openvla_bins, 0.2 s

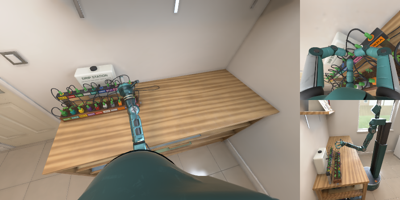R -193 -121 716, -38 -56 74, 10 77 63, 25, tips 0 -21 137, 18 10 136, -18 10 136. Base. Camera 709, 0 -64 -77

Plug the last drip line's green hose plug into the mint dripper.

128 128 128 128 128 128 43 128 128 128 128 128 128 128 128 128 128 128 128
